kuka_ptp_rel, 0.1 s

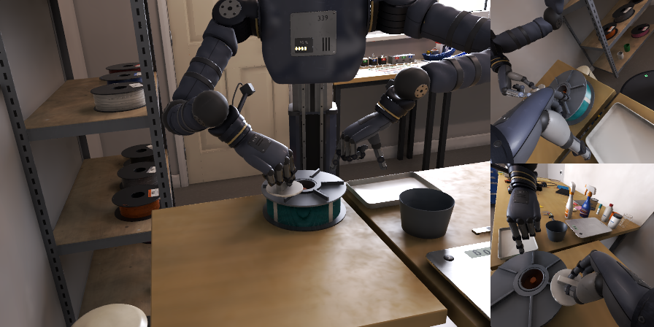R joints 39 25 -33 89 77 -84 -17, 504 -74 120, -37 20 -91, 49 87 0, 1, tips 15 35 124, 16 59 125, 7 45 63, -10 43 56, -22 42 51. L joints 62 53 -83 121 85 -51 -29, 382 95 101, 0 -1 -100, -1 100 -1, 71, tips 15 12 123, 15 -105 124, 7 -43 74, -10 -40 66, -22 -39 60. Torso joints 728. Base. Camera 1360 -28 502, -92 -14 -37, -12 99 -6

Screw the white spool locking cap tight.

R: PTP_REL {A1 0.56, A2 -0.91, A3 -1.48, A4 -0.07, A5 1.52, A6 -2.40, A7 -3.30}
R: GRIP(0.0)
L: GRIP(71.6)
